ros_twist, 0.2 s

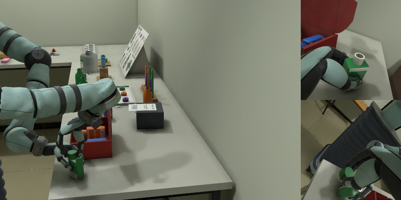R 469 -140 905, 0 0 -100, -99 16 0, 20, tips 13 23 104, 18 55 105, 3 56 105. L 463 -64 823, 64 -59 -50, -68 -74 1, 24, tips 13 -22 104, 18 -57 105, 3 -58 105. Base. Camera 665 -1025 1383, 3 94 -34, 100 -3 0

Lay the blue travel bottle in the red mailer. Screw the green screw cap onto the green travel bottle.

right_twist: {linear: {x: -0.006, y: 0.045, z: 0.026}, angular: {x: 0.00, y: 0.00, z: 0.00}}
right_gripper: {position: 0.005}
right_thumb: {thumb_x: 0.000, thumb_y: 0.000, thumb_z: 0.000}
right_index: {index_x: 0.000, index_y: 0.000, index_z: 0.000}
right_middle: {middle_x: 0.000, middle_y: 0.000, middle_z: 0.000}
left_twist: {linear: {x: 0.000, y: 0.000, z: 0.000}, angular: {x: 0.00, y: 0.00, z: 0.00}}
left_gripper: {position: 0.009}
left_thumb: {thumb_x: 0.000, thumb_y: 0.000, thumb_z: 0.000}
left_index: {index_x: 0.000, index_y: 0.000, index_z: 0.000}
left_middle: {middle_x: 0.000, middle_y: 0.000, middle_z: 0.000}
cmd_vel: {linear: {x: 0.000, y: 0.000}, angular: {z: 0.00}}
